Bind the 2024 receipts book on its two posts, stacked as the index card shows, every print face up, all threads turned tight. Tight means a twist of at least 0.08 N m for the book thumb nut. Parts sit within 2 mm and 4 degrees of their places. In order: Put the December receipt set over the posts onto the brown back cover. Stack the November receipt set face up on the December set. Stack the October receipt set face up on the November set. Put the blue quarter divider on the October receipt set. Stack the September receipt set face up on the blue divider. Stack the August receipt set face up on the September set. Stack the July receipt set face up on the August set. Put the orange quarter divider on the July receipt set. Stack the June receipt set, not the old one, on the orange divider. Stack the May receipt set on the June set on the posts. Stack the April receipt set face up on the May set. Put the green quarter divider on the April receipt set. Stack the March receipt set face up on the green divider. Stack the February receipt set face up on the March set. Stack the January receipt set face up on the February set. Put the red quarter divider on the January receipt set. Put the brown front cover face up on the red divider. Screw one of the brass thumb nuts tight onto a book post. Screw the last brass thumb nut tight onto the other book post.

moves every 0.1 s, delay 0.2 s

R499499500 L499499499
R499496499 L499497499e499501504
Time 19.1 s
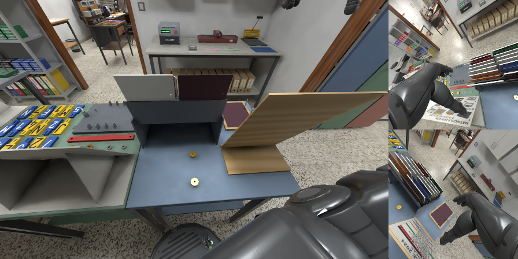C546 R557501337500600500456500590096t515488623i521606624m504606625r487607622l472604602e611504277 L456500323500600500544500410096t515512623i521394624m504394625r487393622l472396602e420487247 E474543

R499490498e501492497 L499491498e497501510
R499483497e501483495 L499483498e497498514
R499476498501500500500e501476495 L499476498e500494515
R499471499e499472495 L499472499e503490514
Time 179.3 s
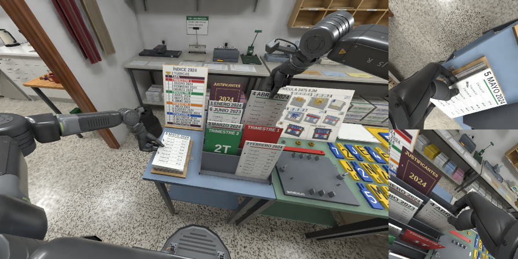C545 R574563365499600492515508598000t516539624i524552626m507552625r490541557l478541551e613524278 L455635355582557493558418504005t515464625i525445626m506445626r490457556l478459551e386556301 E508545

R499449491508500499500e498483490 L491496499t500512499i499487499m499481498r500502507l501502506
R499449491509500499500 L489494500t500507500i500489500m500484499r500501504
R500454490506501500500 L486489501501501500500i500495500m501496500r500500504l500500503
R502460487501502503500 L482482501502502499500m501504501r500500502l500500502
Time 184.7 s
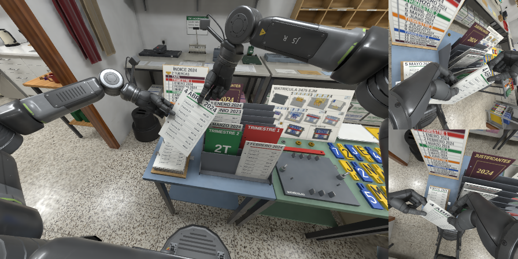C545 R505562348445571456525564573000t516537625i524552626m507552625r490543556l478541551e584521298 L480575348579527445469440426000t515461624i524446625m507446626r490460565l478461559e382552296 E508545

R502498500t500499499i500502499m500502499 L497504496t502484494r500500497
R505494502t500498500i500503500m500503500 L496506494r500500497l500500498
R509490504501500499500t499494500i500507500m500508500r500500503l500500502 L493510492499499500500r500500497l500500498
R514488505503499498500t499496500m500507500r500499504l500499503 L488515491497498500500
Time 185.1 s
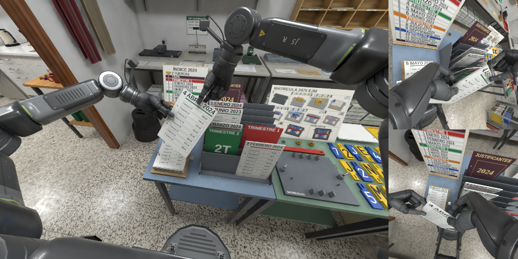C545 R505562348445571456525564573004t516536624i524555625m507554625r490543556l478541551e584522298 L479577347579527445469440426000t515461624i523447625m506446625r490460561l479460555e382553296 E508545

R515491503507498496500t499499500i499504500r500498507l501498506 L487520494494497501500r500499497l500499498
R515499499511497493500 L487523499489494501500
R513508495514497490500t500501500r500501503l500500503 L489523503486492501500
R513511493515496489500r500500502l500500502 L489523504484491501500r499499499l500499498
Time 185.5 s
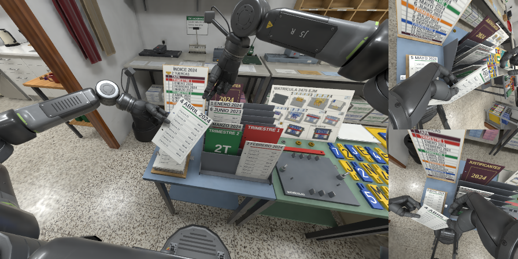C545 R510558351449576460526558577015t515532624i524561626m507562625r490541562l478540556e585520297 L474584345581524446472435429000t515461624i523446625m506447625r490459558l479459553e379555292 E508545

R513511493515496489500r500500502 L489523504484491502500
R513511493515496489500r500499502 L489524504484491502500
R513512493516496489500l501500501 L489524504484491502500r500498499
R512512492516496489500r500499501 L490523504484490501500
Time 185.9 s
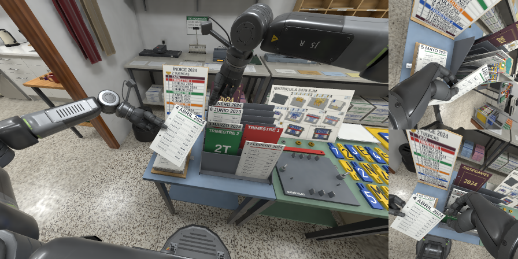C545 R516564349463590475529537588014t515533624i524561626m507562625r490541565l478539558e590517292 L469594348587514452481421442000t515461624i523446625m506447625r490458557l478458551e378558291 E508545

R513512492516496489500 L489523504484490501500e502502503
R513512493515496489500l500500501 L489523504484491502500e503502504
R513512493515496489500 L489522505484491502500
R512513493515496489500e502492494 L490523504484491502500
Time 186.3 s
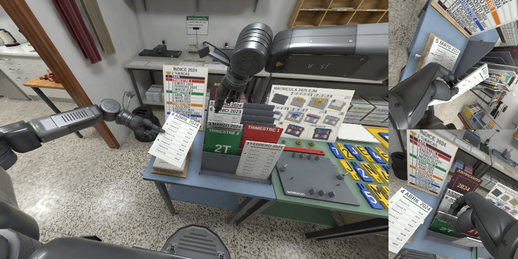C545 R521569348479598494527511596014t515533624i524561626m507562625r490540566l479539559e594513288 L465603350592506462489409460000t515461624i523446625m506447625r490457556l478458550e378560291 E508545

R513514492515496489500 L490523504484491501500
R513513492515496489500 L490523503484491501500
R512516493515496490500 L489524503485491502500
R511522494514497491500 L490525503486491502500
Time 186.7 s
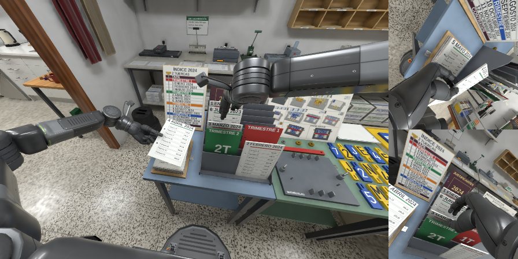C545 R527575346494599515522487597014t515533624i524561626m507562625r490540566l479539560e596511286 L460613353596500473495402481000t515461624i523446625m506447625r490457556l478458550e380562293 E508545

R509526494510498493500 L493526503489493501500
R505527496506498496500 L497525501493496500500
R502521498 L499519500
L500509499e502509500
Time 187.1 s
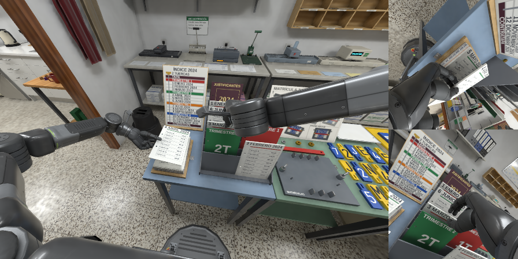C545 R531584345504595531515469594014t515533624i524561626m507562625r490540566l479539560e596513288 L456624355599498484498400498000t515461624i523446625m506447625r490457556l478458550e382566294 E508545

R501501498
hold
hold
Lt501483493i499507498m500507496
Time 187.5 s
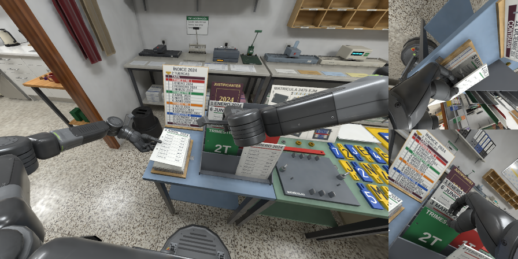C545 R531588345505595532514467593014t515533624i524561626m507562625r490540566l479539560e595516290 L456628355599498485498400500000t515461624i523446625m506447625r490457556l478458550e383569294 E508545

hold
R501500500 L501498500
hold
hold
